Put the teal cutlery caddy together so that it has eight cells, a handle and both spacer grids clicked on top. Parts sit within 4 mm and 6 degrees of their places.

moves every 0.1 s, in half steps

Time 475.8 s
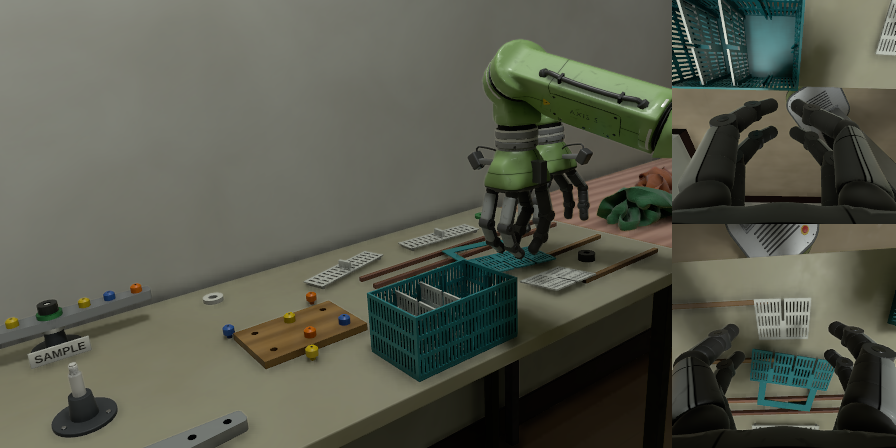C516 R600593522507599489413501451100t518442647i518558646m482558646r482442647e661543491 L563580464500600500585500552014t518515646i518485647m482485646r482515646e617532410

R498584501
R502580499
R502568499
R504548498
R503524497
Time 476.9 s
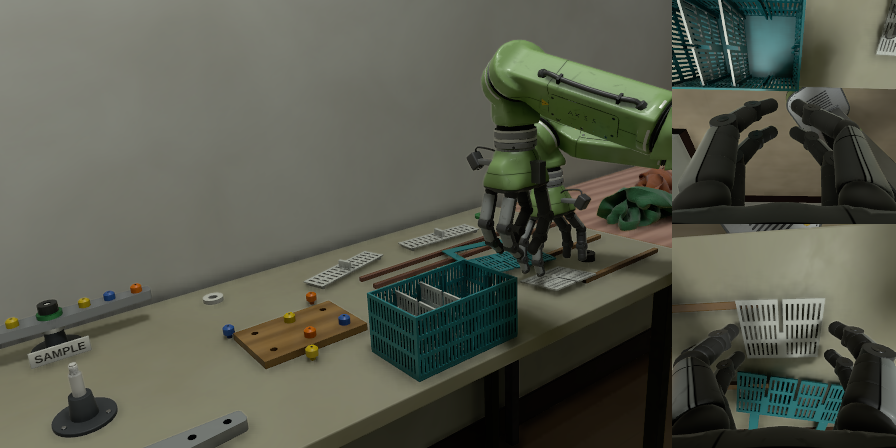C516 R600612522506599490413500451100t518442647i518558646m482558646r482442647e663550490 L563580464500600500585500552014t518515646i518485647m482485646r482515646e617533410

R510522498
R507526497500500500500
R505522496
R503512497
R501506497
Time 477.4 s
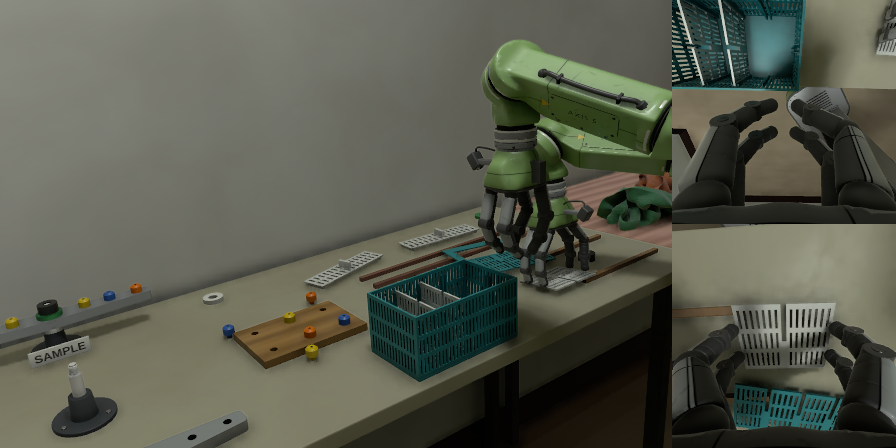C516 R601617522507599490413501451100t518442647i518558646m482558646r482442647e664552490 L563580464500600500585500552014t518515646i518485647m482485646r482515646e617533410

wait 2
Rt500504500i500497500m500497500r500503500
Rt500507500i500494500m500495500r500508500
Rt500506500m500494500r500510500
Ri500494500m500494500r500505500
Ri500494500m500494500r500501500
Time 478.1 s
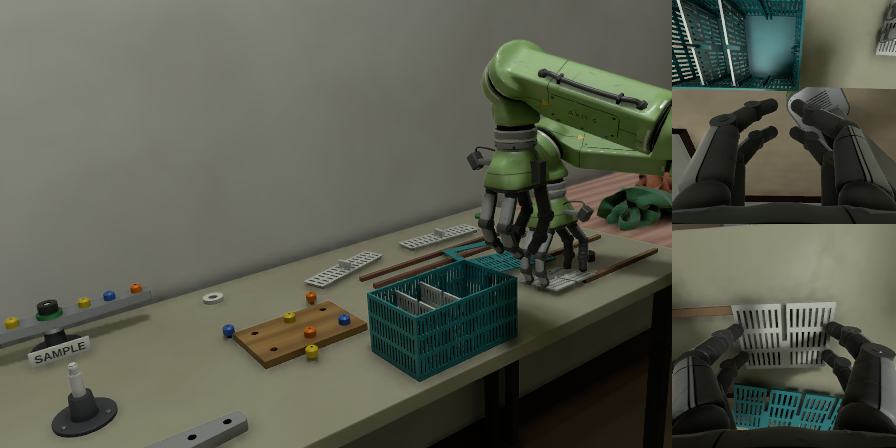C516 R601617522506599490413501451091t518447647i518554646m482554646r482447646e664552490 L563580464500600500585500552014t518515646i518485647m482485646r482515646e616533410

Ri500499500m500499500
Rt500502500
Rt500503500
Rt500504500
Rt500500501i500497500m500497500r500503500
Rt500504500i500491501m500491501r500508501
Rt500508500i500485501m500485501r500514501
Rt500510500i500482501m500482501r500517501
Ri500483500m500483500r500517500
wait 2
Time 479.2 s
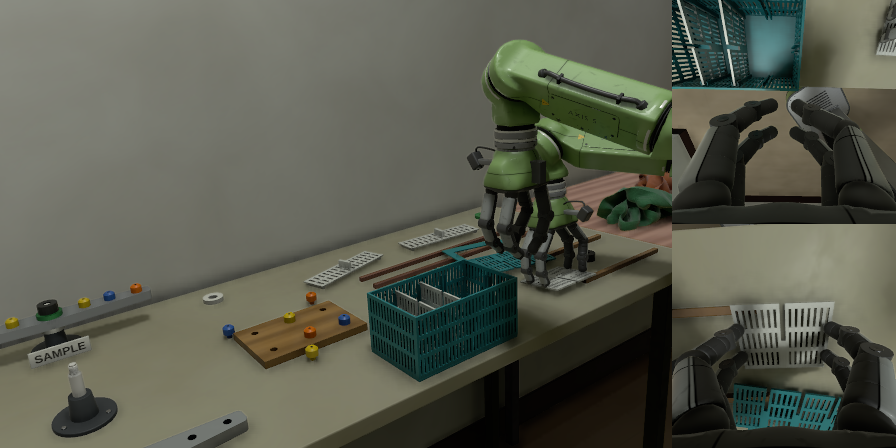C516 R601617522506599490413500451089t518448647i518553647m482553647r482446647e664552490 L563580464500600500585500552014t518515646i518485647m482485646r482515646e616533410

R504500498 L503500501499502503500
R504498498 L502498504500504509500
R502496499 L503496512496508521500
R502494499 L504496518494512531500
R502482499 L505498522493514540500
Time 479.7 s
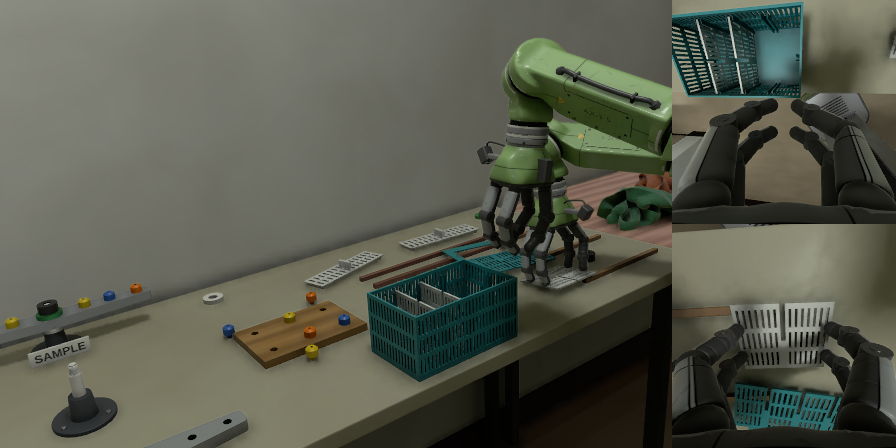C516 R601616522507599489413501451089t518448647i518552647m482553647r482446647e664552490 L563580467483598497587517546014t518515646i518485647m482485646r482515646e619534410

R502468499 L506498524491518545500
R500442500 L508496523493520549500
R500418500 L509498520495520548500
R499402498 L510498518497520547500
R490396498500496500500 L509496516495520548500
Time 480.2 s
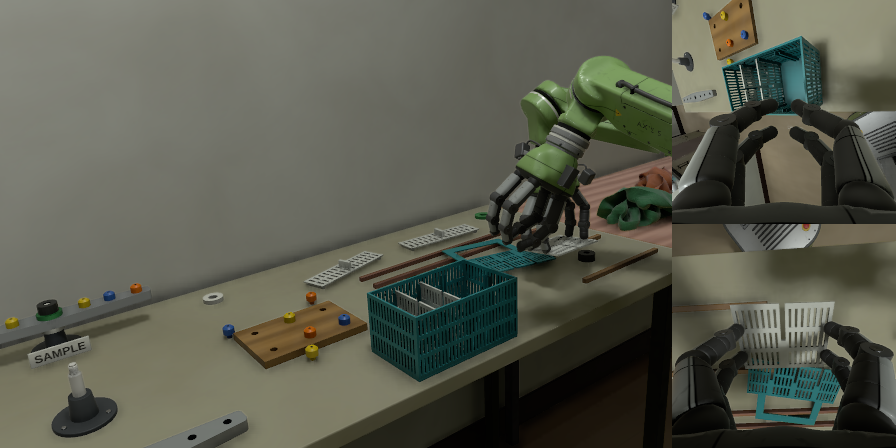C516 R601600522506599490413500451089t518448647i518552647m482553647r482446647e664547490 L563579472446584498580552531014t518515646i518485647m482485646r482515646e627540404

R465396500500490500500 L511496515494522546500
R439396500500484500500 L510496513496522545500
R414398494502478504500 L509494511498522546500
R400404485502472505500 L509492511498522546500
R397424473502468505500e421428515 L511488510497524547500e504512479
